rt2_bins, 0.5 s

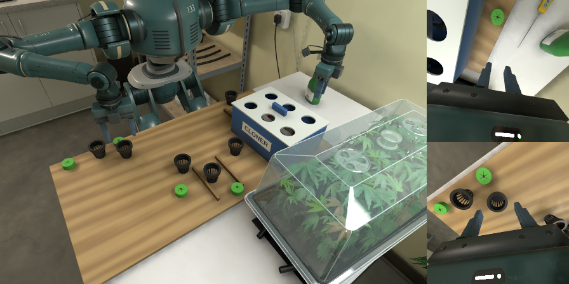R 305 -310 111, 0 1 -100, 23 97 1, 69. L 517 359 164, -2 1 -100, -28 96 1, 28. Base. Camera 1003 -400 681, -61 39 -68, 53 85 1

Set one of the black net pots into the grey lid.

0 127 127 119 128 128 128 96 128 128 128 128 128 128 191 128 128 128
